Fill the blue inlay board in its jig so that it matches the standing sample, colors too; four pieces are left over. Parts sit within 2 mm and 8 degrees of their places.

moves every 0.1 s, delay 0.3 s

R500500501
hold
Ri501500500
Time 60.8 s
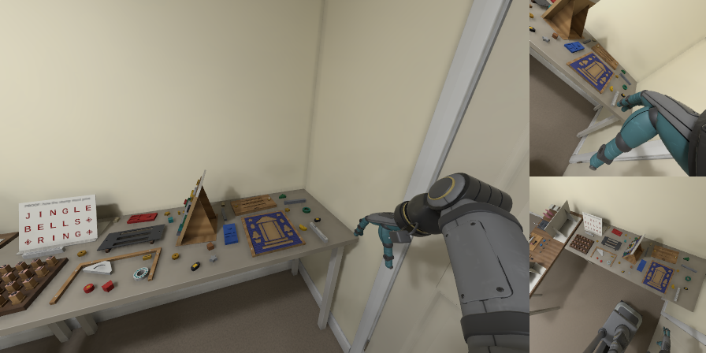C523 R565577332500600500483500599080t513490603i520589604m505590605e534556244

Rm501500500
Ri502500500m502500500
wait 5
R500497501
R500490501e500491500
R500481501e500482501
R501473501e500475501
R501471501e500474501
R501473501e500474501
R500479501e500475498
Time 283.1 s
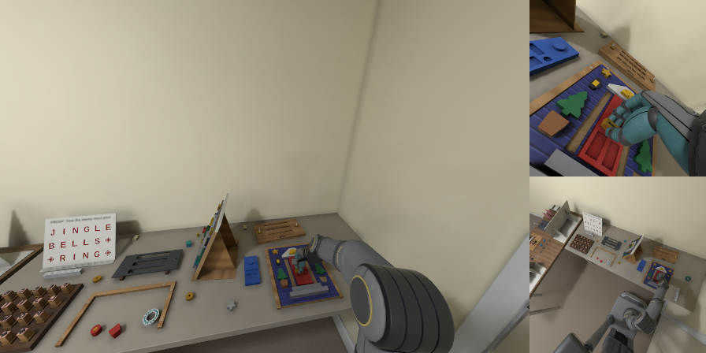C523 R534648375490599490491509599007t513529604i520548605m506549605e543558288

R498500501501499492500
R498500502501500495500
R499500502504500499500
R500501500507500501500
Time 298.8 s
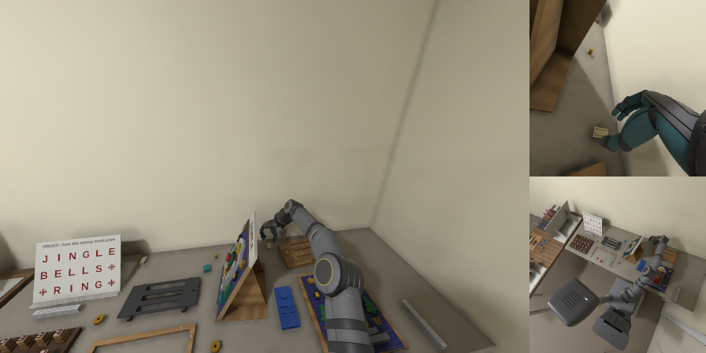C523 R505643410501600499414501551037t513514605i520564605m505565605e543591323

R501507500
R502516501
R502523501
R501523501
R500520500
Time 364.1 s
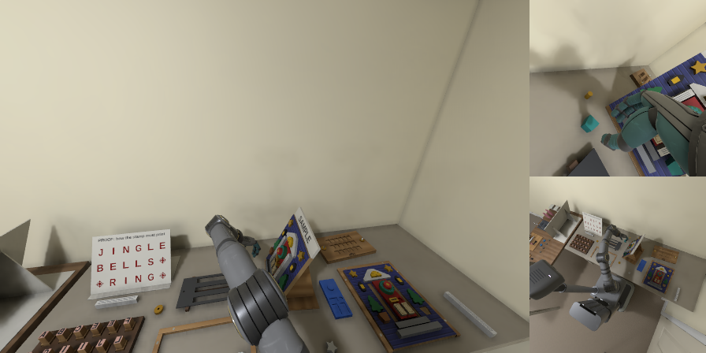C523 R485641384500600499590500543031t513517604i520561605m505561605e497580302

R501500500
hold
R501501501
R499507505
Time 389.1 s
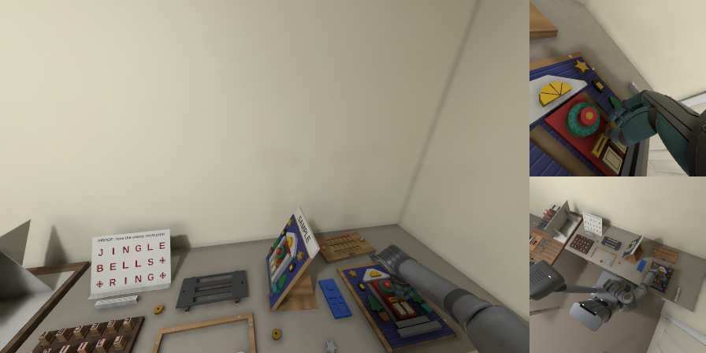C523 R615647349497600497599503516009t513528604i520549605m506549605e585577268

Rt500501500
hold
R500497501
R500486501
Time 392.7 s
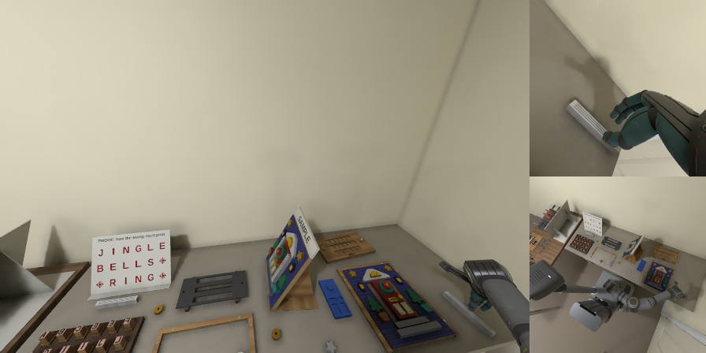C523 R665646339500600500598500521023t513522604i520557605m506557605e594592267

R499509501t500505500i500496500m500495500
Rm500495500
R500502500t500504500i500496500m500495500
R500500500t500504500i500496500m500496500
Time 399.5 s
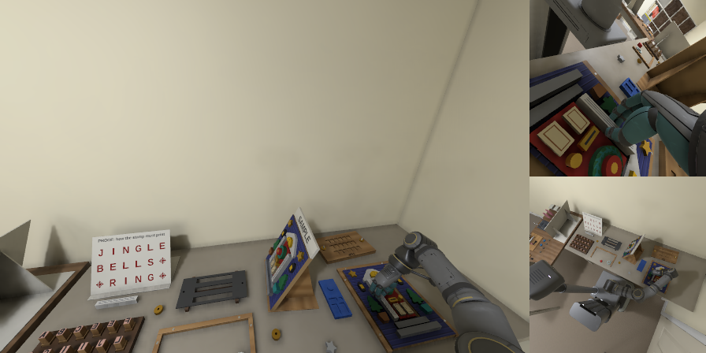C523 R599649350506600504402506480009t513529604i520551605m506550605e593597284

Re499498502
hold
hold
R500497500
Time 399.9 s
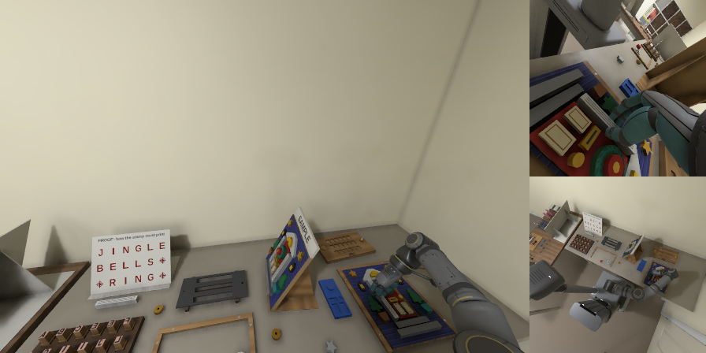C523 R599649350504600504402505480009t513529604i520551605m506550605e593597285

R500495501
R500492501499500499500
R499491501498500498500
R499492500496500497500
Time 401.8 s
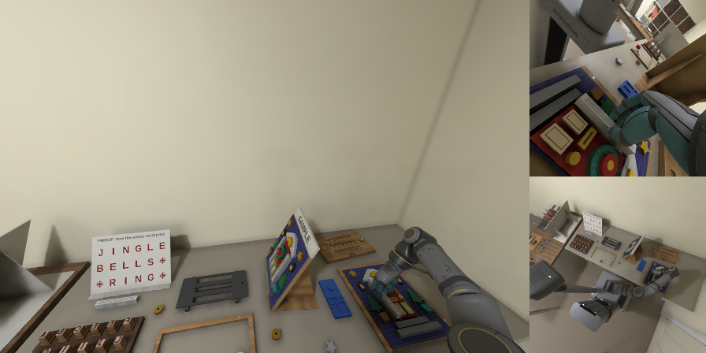C523 R600645350508600500402508480009t513529604i520551605m506550605e591595287

R500506500
R500504501500500501500
R499503503502500501500
R499501502503500501500
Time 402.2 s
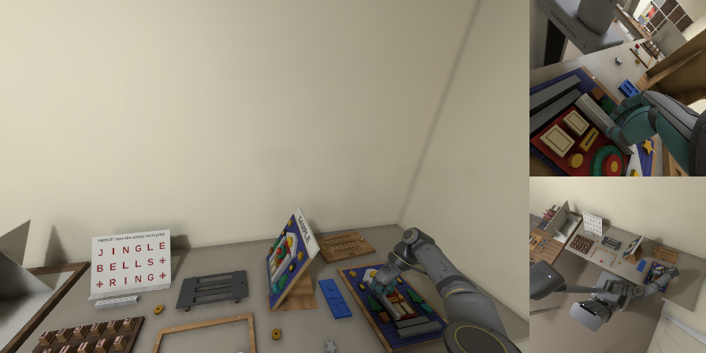C523 R599647350508600496402507481009t513529604i520551605m506550605e591596288

R499501501504500500500
R498501499t502516495m499490496
R497501499
R498501499500500502500
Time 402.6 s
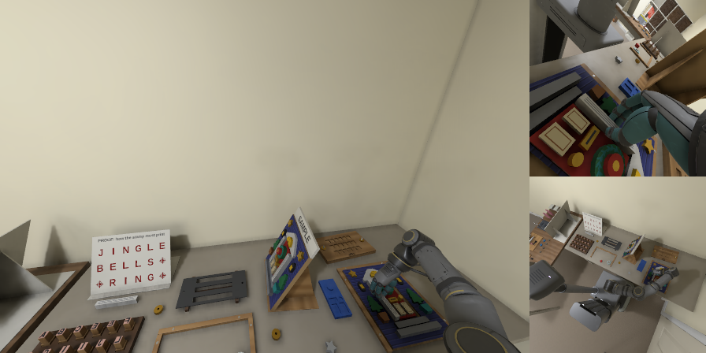C523 R599648351507600498402506482009t513529604i521551605m506550605e592596287

R500501500500500504500
R501502500
R501502500
hold
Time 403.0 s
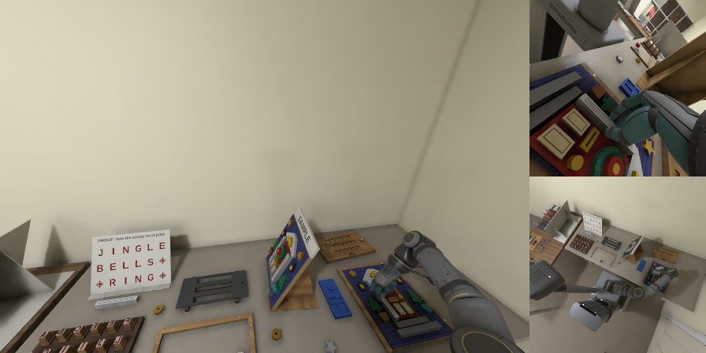C523 R599649350506600500402506482009t513528604i520550605m506549605e592596286

hold
Rt501513496i499495499m499493497
Rt500504499i500498500m500498499
Rt500499500i500501500m500501500
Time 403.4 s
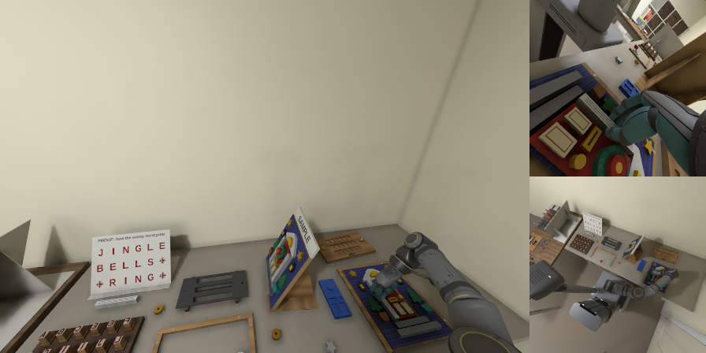C523 R599649350503600500402503482009t513528604i520550605m506550605e592598286

Rt500499500m500501500
Rt500498500i500502500m500501500
Rt500497500i500502500m500502500
Rt500496500i500504500m500504500
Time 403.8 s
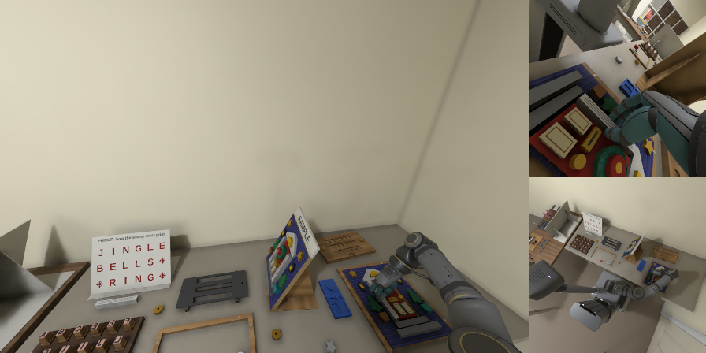C523 R599649350503600500402503482011t513527604i521551605m506551606e592598286

Rt500495500i500502500
Ri500500499m500502500
Rt500496500i500499500
hold
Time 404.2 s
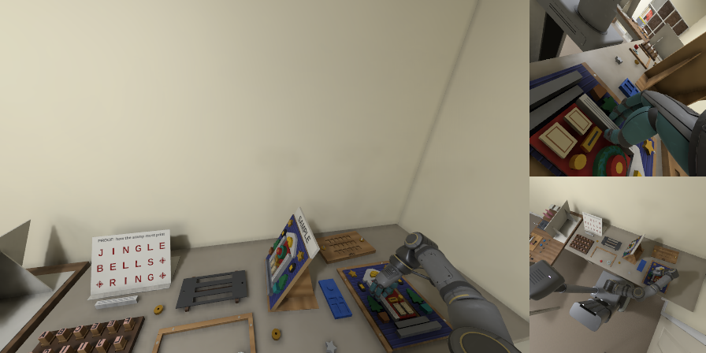C523 R599649350503600500402503482018t513524604i521555605m506555606e592598286

hold
R500498501
R500489501t501500500
R500479501i500501500m500502499
R499470500500500502500t500501500i500502500
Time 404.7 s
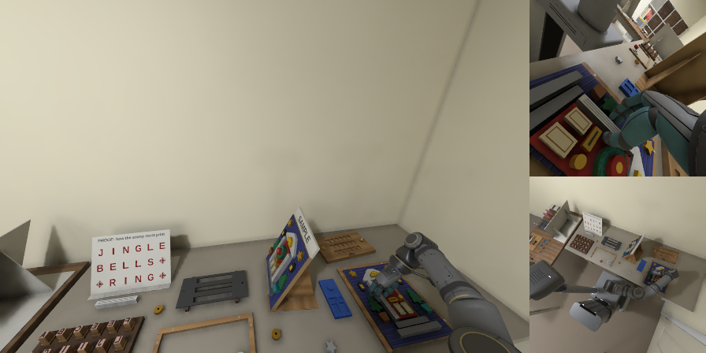C523 R599649350503600500402503482021t513521604i521554605m506555606e592598286

R500468500500500503500i500503500m500502500
R500477500
R500488500i499501500
hold
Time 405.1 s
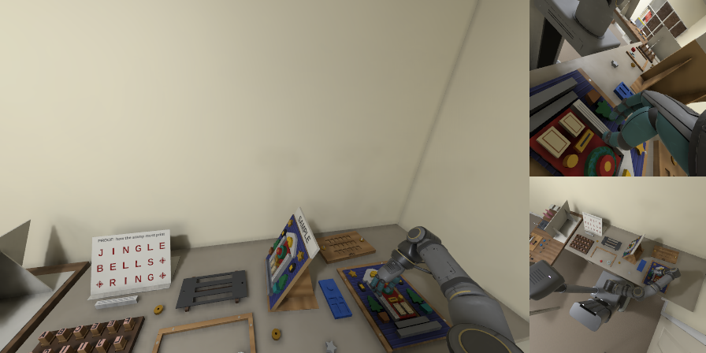C523 R599641350502600500402502482022t513521604i521556605m506557605e591595287

hold
hold
B500504500
B500515500
B500531500
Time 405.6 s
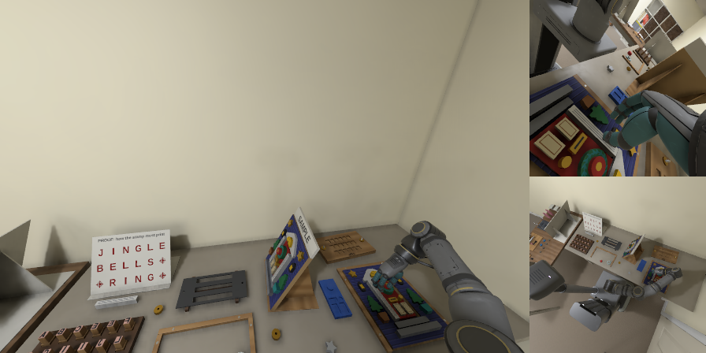C523 R599638350501600500402501482023t513522604i520557605m506558605e591595288

B500545500
R497498500500500500500 B500555500
B500558500
B500556500
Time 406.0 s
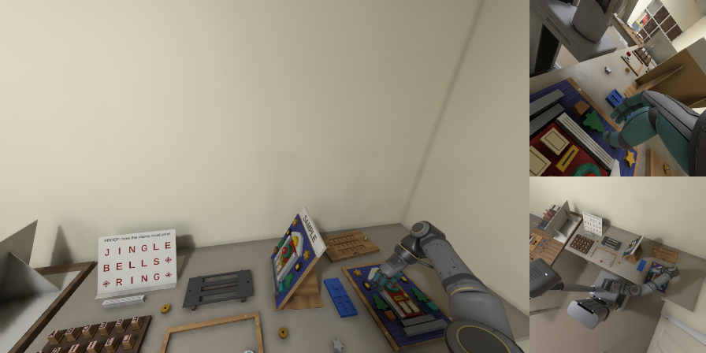C523 R599638350501600500402501482023t513522604i520557605m506557605e590595288

B500547500
B500533499
B500517499
hold
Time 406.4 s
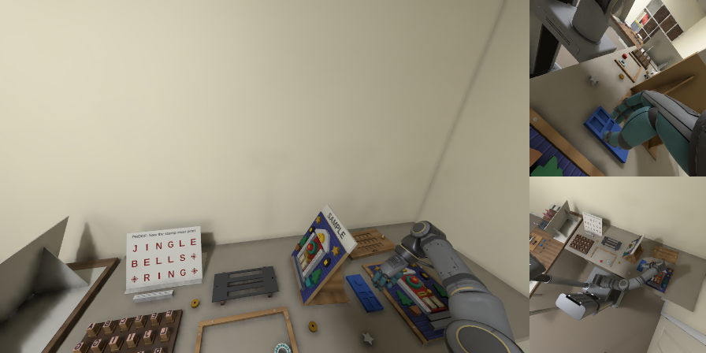C523 R599637350500600500402500482023t513522604i520557605m506557605e594595288

R502501501
hold
hold
R499486500
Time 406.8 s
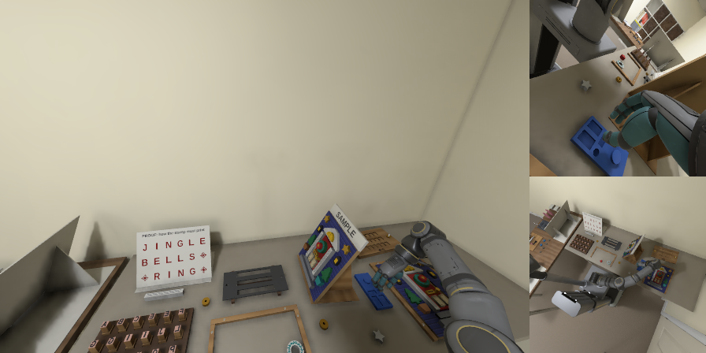C523 R599637350500600500402500482023t513522604i520557605m506557605e591595288

R500474500
R500473500
R500482500
hold
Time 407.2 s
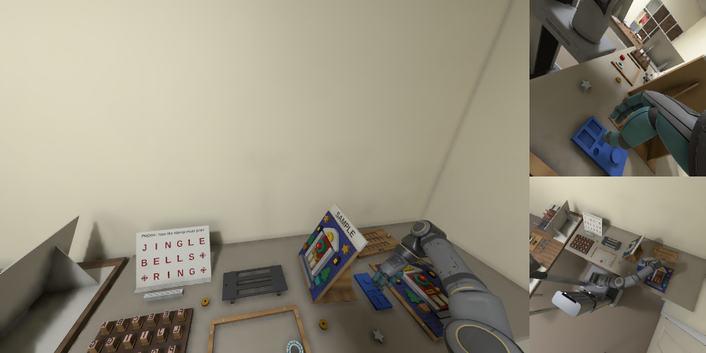C523 R599634350500600500402500482023t513522604i520557605m506557605e590594288

R499497501
hold
hold
hold
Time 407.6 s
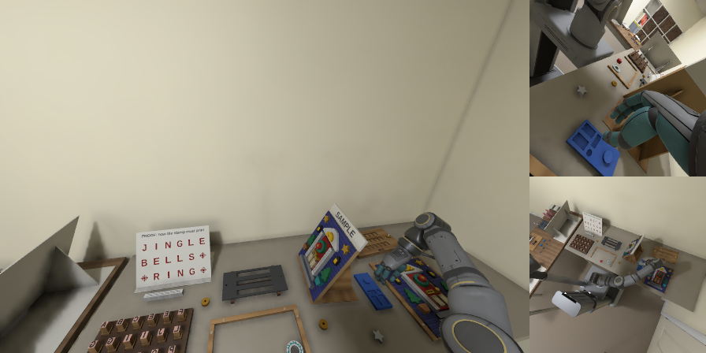C523 R599629350500600500402500482023t513522604i520557605m506557605e589593289

R500499500
R500496500500502499500
R501489499501505498500
R502481498502509497500
R503472496503513496500
R502464494503518495500
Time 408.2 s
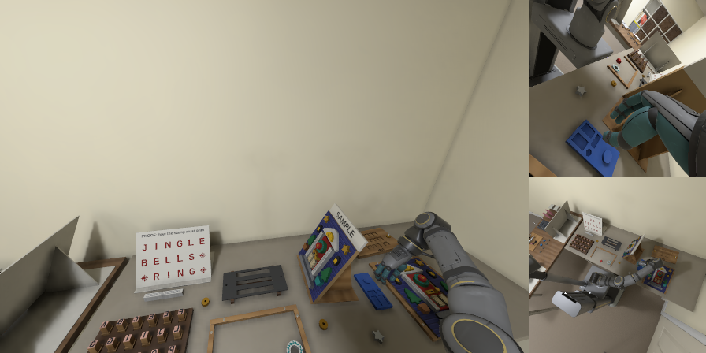C523 R599628350501600500401501484023t513522604i520557605m506557605e589592289

R500456493504522495500
R497450491504526494500
R492445490504529495500e482464468
R487443490503532495500e474461468
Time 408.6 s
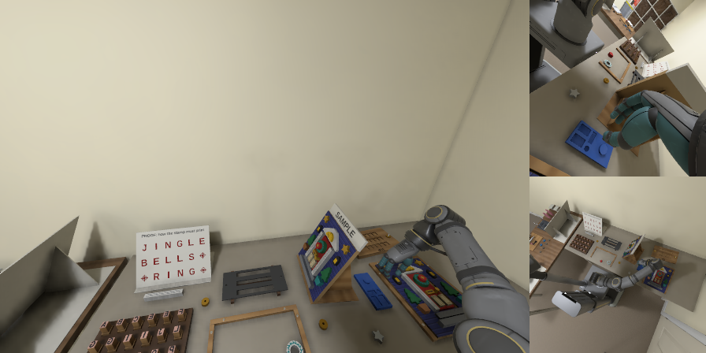C523 R600617348507600503400507503023t513522604i520557605m506557605e588585282

R480443492502535496500e467460469
R473447495501538497500e461461471
R467454498500541498500e454462474
R462465504499543500500e447465481
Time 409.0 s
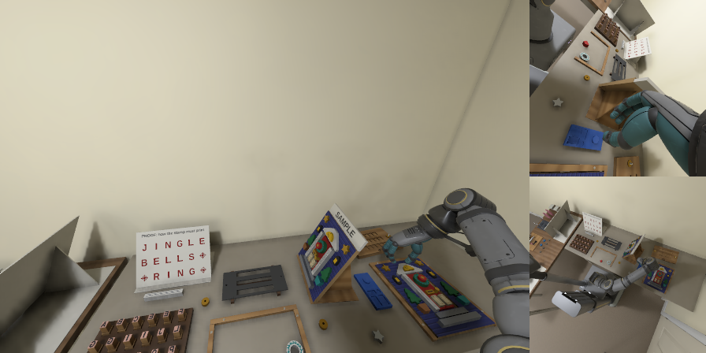C523 R598600345514599504407512535023t513522604i520557605m506557605e583575273

R458476512498542499500e441468491
R451484521497535495500e437473504
R441488529496521487500e434479517
R429493536494504478500e432486527
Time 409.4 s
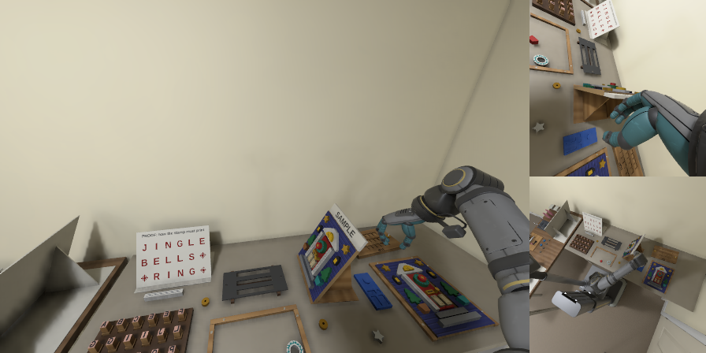C523 R585583345516598494440515579023t513522604i520557605m506557605e562559264

R418501540491491472500e431495535
R407515544489486470500e431503540
R392530547491490472500e433512541
R377539548500499479500e439517535
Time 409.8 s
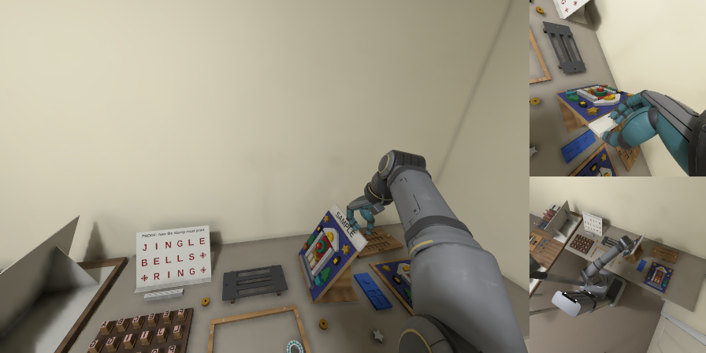C523 R562580356536592485457531585023t513522604i520557605m506557605e539553271

R371540541510507488500e449519526
R371539530518511498500e458519517
R375538518520511505500e465518511
R377540508520510511500e468517508
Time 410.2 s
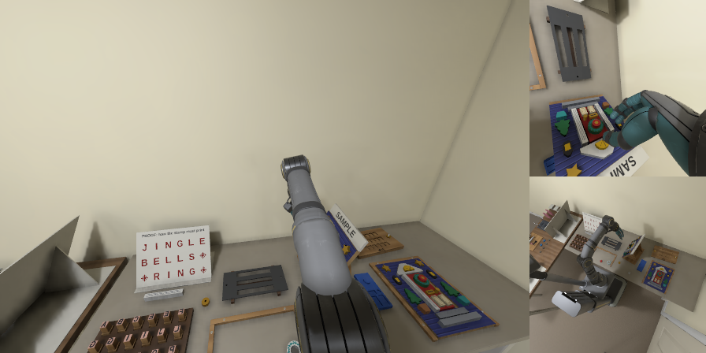C523 R529589370560578482462547580023t513522604i520557605m506557605e522557282

R381541498518508515500e471517506
R387541489516507518500e473517504
R394540480513506521500e476517502
R402537475510505522500e478516501
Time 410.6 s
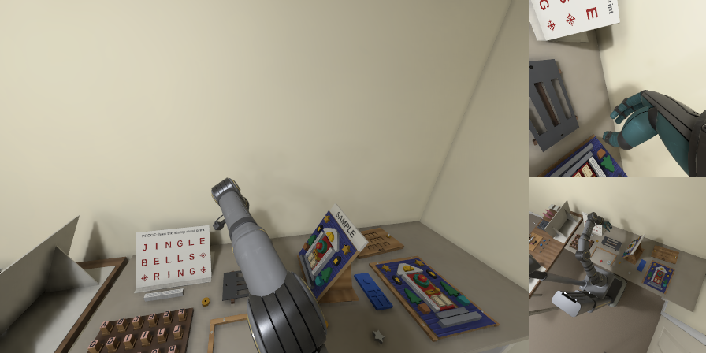C523 R485604376555583492472527592023t513522604i520557605m506557605e507564288

R411534471507505523500e481515500
R422530469504505522500e483514500
R433526468502504521500e486512499
R443520470500504519500e488511498
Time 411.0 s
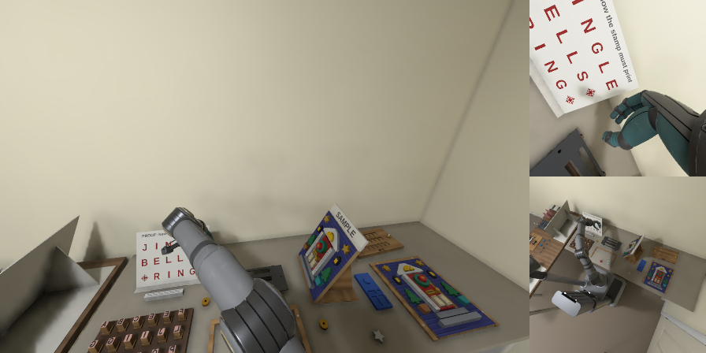C523 R444620369531595502476506597023t513522604i520557605m506557605e496572290

R453516473499503516500e490509499
R464513478498503513500e492507499
R474509483498502510500e495505500
R484505489499501507500
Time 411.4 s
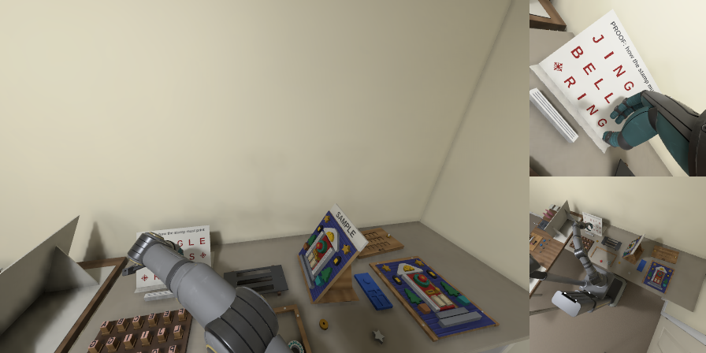C523 R424628359512599502480500598023t513522604i520557605m506557605e492575289

hold
R498501498
hold
hold
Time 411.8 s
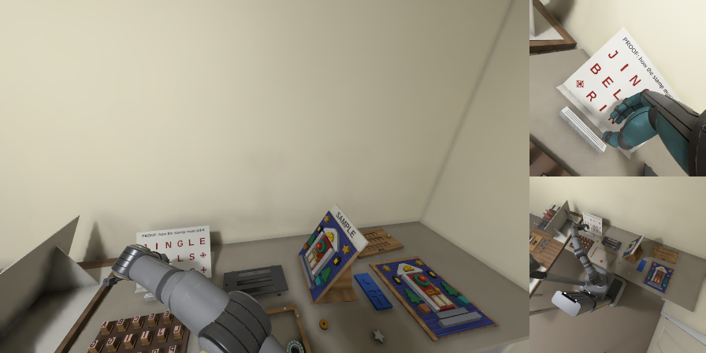C523 R415632353501600500483500598023t513522604i520557605m506557605e490577289

hold
hold
hold
R502498501
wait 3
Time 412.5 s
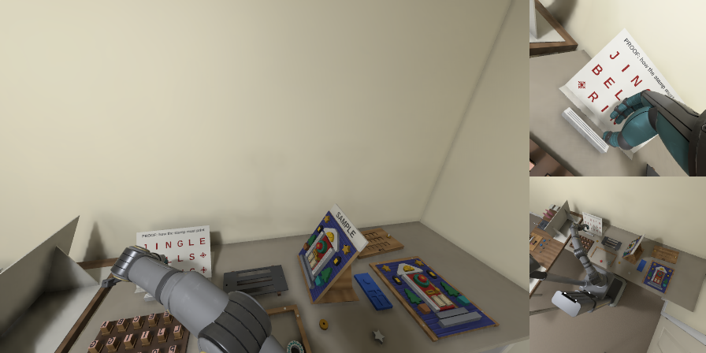C523 R414632353500600500482500598023t513522604i520557605m506557605e490577289

R501510500
R501520500500501500500
R500527500
R500526500
R501517500
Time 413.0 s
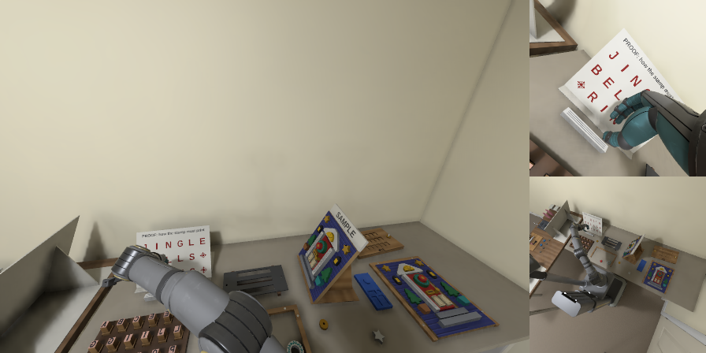C523 R415632353500600500482500598023t513522604i520557605m506557605e490577289

hold
hold
hold
R495507502
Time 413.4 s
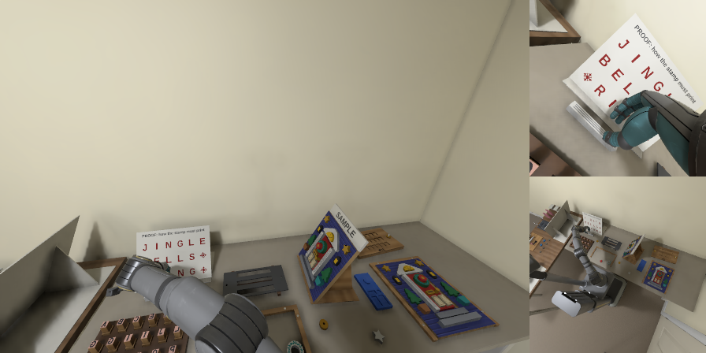C523 R415642353500600500483500599023t513522604i520557605m506557605e489579289

R490515503499501501500
R490521503
R495521502
R500517501
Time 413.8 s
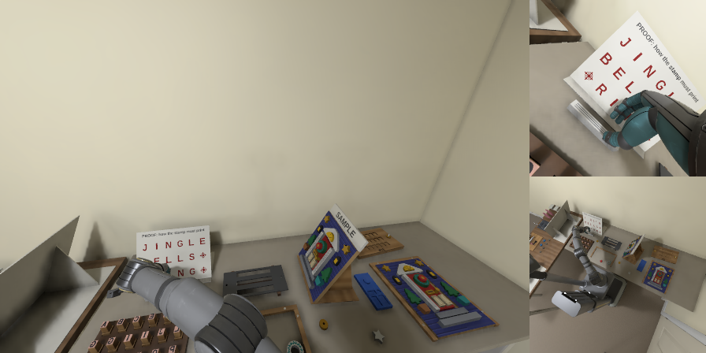C523 R413644353500600500484500599023t513522604i520557605m506557605e487581290

R501513500t500502500i500498500m500497500
R501508500t500504500i500496500m500495500
R501505500t500504500m500494500
Rt500504500i500496500m500494499
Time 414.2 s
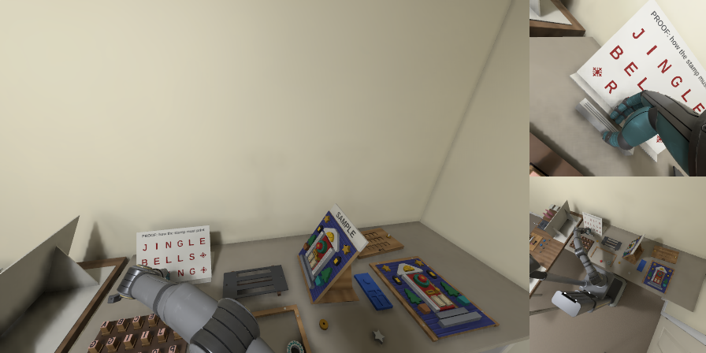C523 R412650354500600499484501599022t513522604i520556605m506557605e485584291

Rt500503500i500496500
Rt500503500i500496500m500497500
Ri500499500m500498500
Rt501509497i499497499m499495498
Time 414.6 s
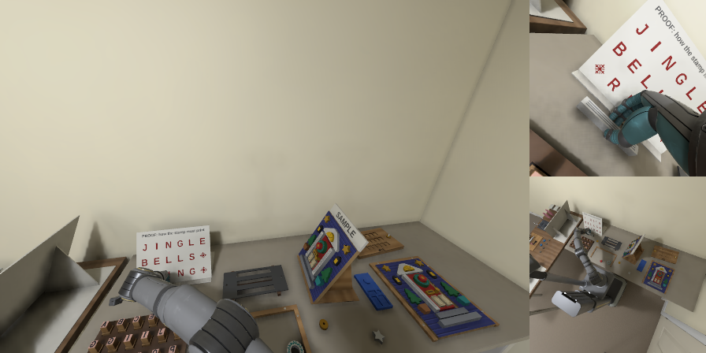C523 R412652354499600499484500599013t513526604i520552605m506551605e485584291

Rt501516494i499494497m499492496
Rt501517493i499493497
R501497500t501517494i499491497m500490496
R501486500
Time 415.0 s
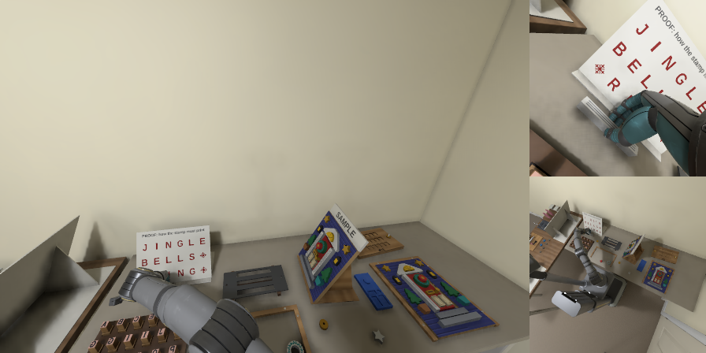C523 R412652354499600499484501599009t513528604i519550605m505550605e485584291

R502472500
R508462497500502500500
R516459493500503500500
R523464489500504499500
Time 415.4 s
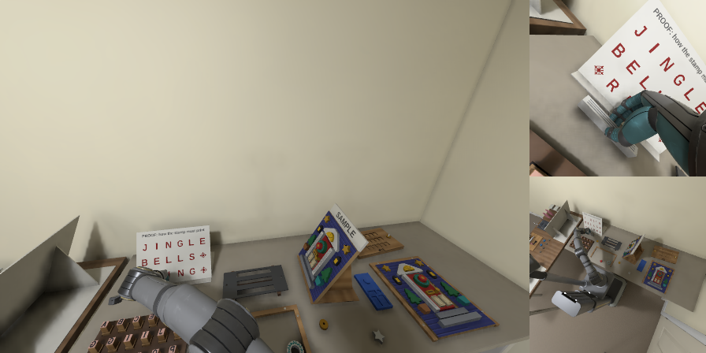C523 R412648353500600499484501599009t513528604i520550605m506549605e486583290

R527469488500505499500
R529474487500505499500
R532473485500506500500
R545464479499508500500
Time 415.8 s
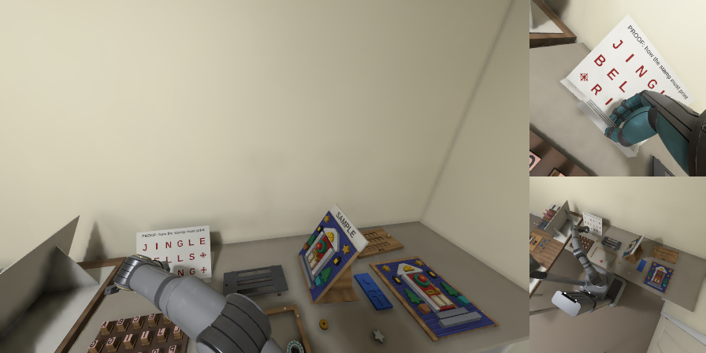C523 R418635350500600500488500599009t513528604i520550605m506549605e492574287

R560453472499511499500
R572445466499513499500
R577443464499514499500
R579448466498515499500
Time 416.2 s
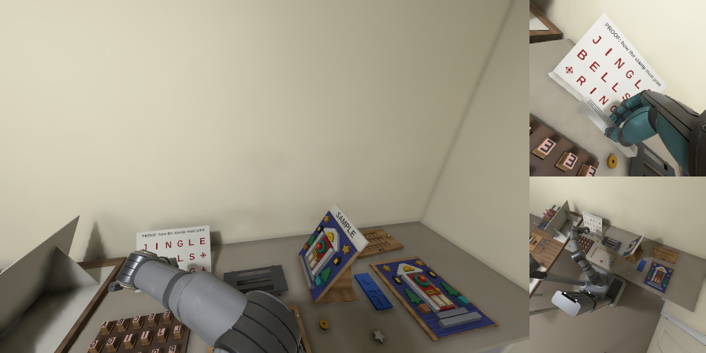C523 R433624344499600500497500600009t513528604i520550605m506549605e504563279

R579456467498516499500
R579472468498516499500
R579486469498516498500
R580496470498517498500
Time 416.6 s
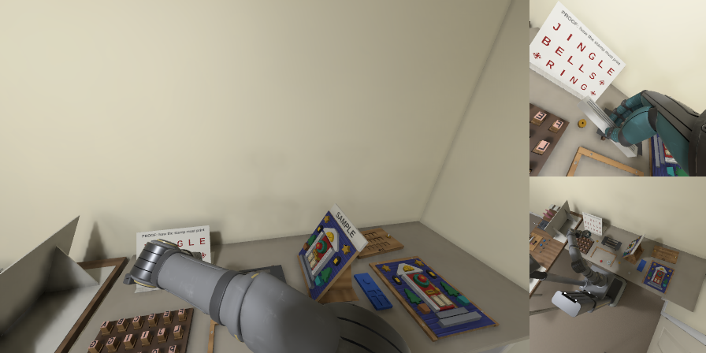C523 R459606332499600499514501599009t513528604i520550605m506549605e527553268

R580499472498517498500
R581499474498518499500
R581500477498519499500
R582500480498520499500e548529466
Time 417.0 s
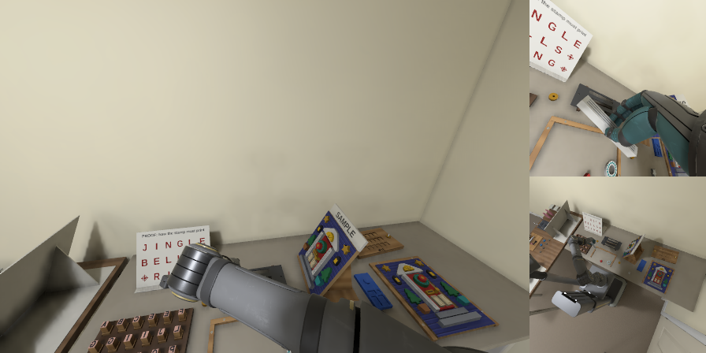C523 R486602321499600498533502594009t513528604i520550605m506549605e549555258

R583500482498521499500e542533466
R584499485498522499500e536536466
R584499488498523499500e532537470
R584500493498524499500e527535476
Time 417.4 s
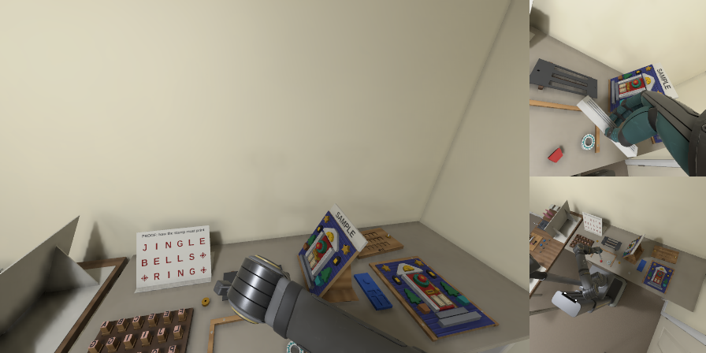C523 R514602313498600496553504584009t513528604i520550605m506549605e567564246

R585500497498525499500e524532483
R585500502499526499500e520528489
R585500506499526499500e513521492
R584500511499523499500e509515496
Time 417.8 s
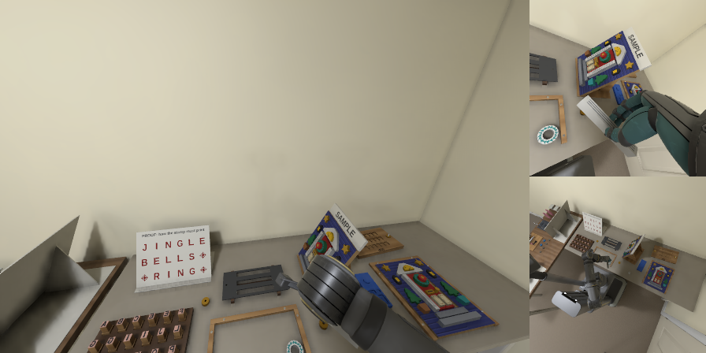C523 R540602310497600495572506569009t513528604i520550605m506549605e575574239

R584500516498519499500e505508499
R583500521499513499500e502501502
R582500525499509499500i499493498m498490495e498493506
R581500529499506499500e495484512
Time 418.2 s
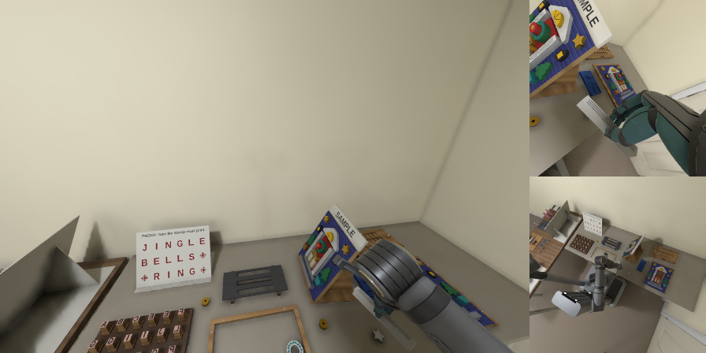C523 R572602313494600495590507544009t513528604i520550605m506549605e582584235

R580500533500506499500e499483523
R578499537500506498500e505486534
R577501540500506498500e512493544
R575512542500506499500e516501550
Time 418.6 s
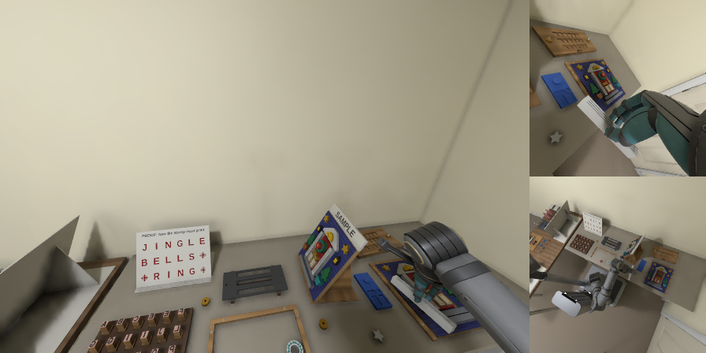C523 R599603322493600493593509535009t513528604i520550605m505549605e581580240

R574526545500507499500e519510554
R572538547500507499500e520520558
R570545548500507498500e519528563
R565549545500507498500
